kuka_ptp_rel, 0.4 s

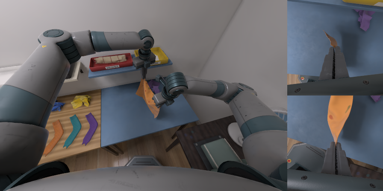R joints 64 33 -72 138 63 -103 70, 453 -97 294, 22 11 -97, 43 -90 -1, 2. L joints 95 13 -96 88 87 -85 104, 655 -1 354, 13 3 -99, 49 -87 4, 2. Torso joints 869. Base. Head 0 52. Camera 132 -1 807, 62 0 -79, 0 -100 0

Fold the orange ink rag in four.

R: PTP_REL {A1 6.92, A2 1.66, A3 -4.89, A4 -5.14, A5 11.35, A6 2.82, A7 7.05}
R: GRIP(0.0)
L: PTP_REL {A1 -2.84, A2 -7.69, A3 -1.17, A4 -9.04, A5 -2.48, A6 1.83, A7 6.60}
L: GRIP(0.0)
